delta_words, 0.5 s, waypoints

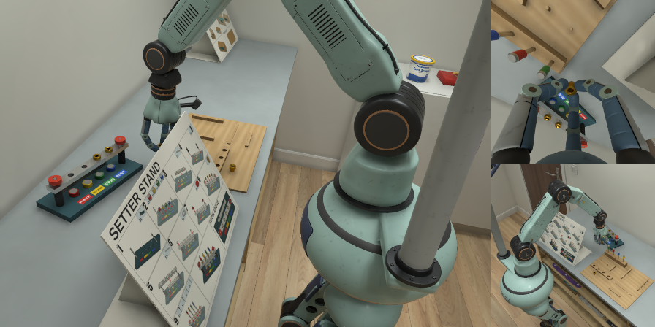R -166 569 903, -5 100 4, -6 3 -100, 14, tips 0 -17 147, 10 6 146, -13 9 147. Base. Camera 688, 6 56 83, 99 -10 0

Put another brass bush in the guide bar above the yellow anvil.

R left 103 up 21 near 51 cw 18 tipright 1 close 14t500509496i492495495m511492494 B500500500
